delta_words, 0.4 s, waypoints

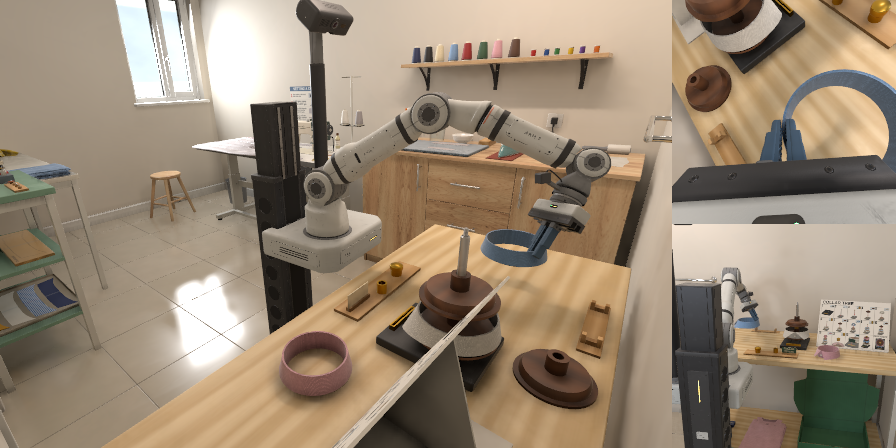R 444 373 753, -52 81 -27, -29 14 95, 5. Base. Camera 500, -1 36 93, 100 3 0

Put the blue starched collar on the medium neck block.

R left 63 up 114 near 65 close 5 B500500500
